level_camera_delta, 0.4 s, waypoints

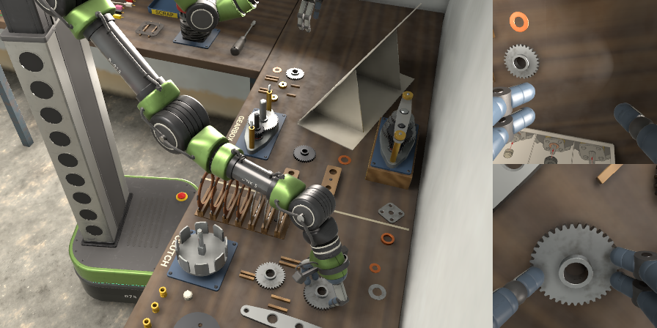R 160 1022 585, -1 100 2, -56 -2 83, 55, tips 0 -35 144, 12 38 147, -12 38 146. L 201 886 1493, 0 100 0, 50 0 87, 67, tips 0 43 145, 12 -42 147, -12 -42 147. Base. Camera 1863, -1 72 69, 100 1 0

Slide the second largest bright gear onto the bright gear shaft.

R495433522500498500485t500532489i500471493m500471493 L500499500500500500501t500501500i500500500m500500500 B500500500
